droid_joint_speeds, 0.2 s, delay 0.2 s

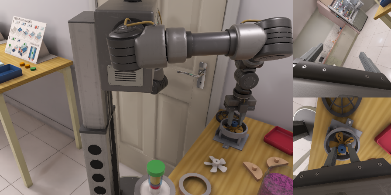R joints 97 0 -123 95 -57 4 -92, 481 -38 84, 0 0 -100, 100 10 0, 33. L joints 13 0 142 139 68 -9 -109, -280 238 212, -87 -50 -2, -15 30 -94, 110. Torso joints 837. Base. Camera 168 -881 679, -6 86 -51, 100 8 1

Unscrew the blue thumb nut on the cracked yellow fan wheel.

[-0.17, 0.06, 0.29, -0.06, -0.30, -0.11, 1.97, 0.70, 0.00, 0.01, 0.00, 0.00, 0.00, 0.01, -0.01, 0.00, -0.001, 0.000, 0.000, 0.00]
